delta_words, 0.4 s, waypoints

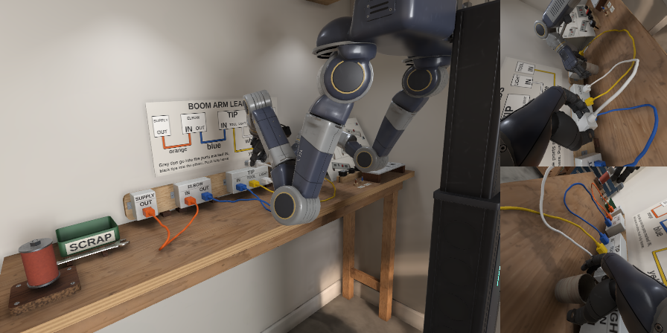R 155 308 1184, -14 97 19, -80 0 -60, 78, tips 15 0 124, 24 93 125, 7 93 125, -10 40 66, -21 39 60. L 11 187 934, -40 88 25, -54 0 -84, 25, tips 15 -25 124, 23 -66 126, 6 -66 125, -10 -43 56, -22 -42 51. Base. Camera 1250, -1 21 98, 100 6 0

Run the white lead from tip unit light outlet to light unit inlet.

R down 2 tipleft 1 close 9t500508500i500492500m500492500r500500500l500500500 L right 0 ccw 1 close 15t501488497i499507498m500505499r500501500l501501501 B500500500
